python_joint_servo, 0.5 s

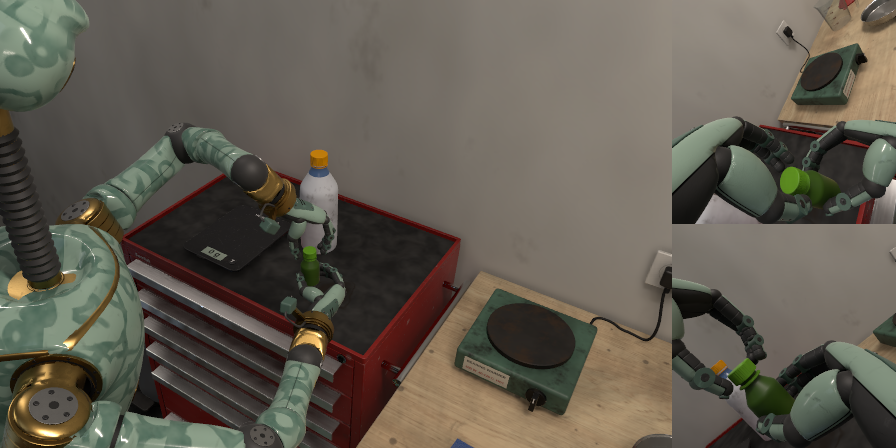R joints 68 10 84 76 -104 14 83, 428 178 176, -26 97 -3, 97 26 2, 26, tips 12 18 104, 18 57 105, 2 58 105. L joints 109 51 90 117 -109 -92 79, 427 182 224, 0 0 -100, -97 -26 0, 33, tips 11 -16 104, 18 -62 106, 4 -63 105. Torso joints 835. Camera 287 -627 867, 18 79 -58, 98 -21 2
right.servo_j([1.195, 0.168, 1.470, 1.318, -1.811, 0.240, 1.447])
right.gripper.move(0.026)
right.move_thumb(0.012, 0.018, 0.104)
right.move_index(0.018, 0.057, 0.105)
right.move_middle(0.002, 0.058, 0.105)
left.servo_j([1.910, 0.893, 1.570, 2.047, -1.903, -1.600, 1.376])
left.gripper.move(0.033)
left.move_thumb(0.011, -0.016, 0.104)
left.move_index(0.018, -0.062, 0.106)
left.move_middle(0.004, -0.063, 0.105)
torso.move(0.835)

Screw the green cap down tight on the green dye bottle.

right.gripper.move(0.011)
right.move_thumb(0.017, 0.052, 0.090)
right.move_index(0.017, 0.034, 0.096)
right.move_middle(0.004, 0.046, 0.101)
left.servo_j([1.911, 0.890, 1.570, 2.049, -1.903, -1.601, 1.382])
left.gripper.move(0.022)
left.move_thumb(0.012, -0.022, 0.104)
left.move_index(0.018, -0.053, 0.105)
left.move_middle(0.004, -0.057, 0.105)
